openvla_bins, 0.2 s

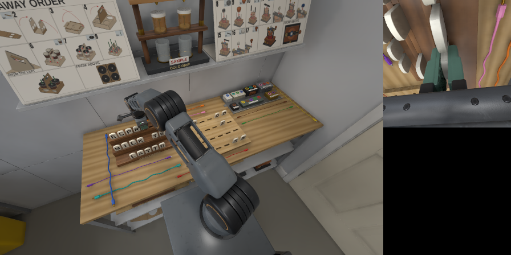R -271 -8 866, -1 60 80, -40 -74 54, 7. Base. Camera 804, 0 -62 -79

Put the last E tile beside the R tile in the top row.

128 128 128 128 128 128 58 128 128 128
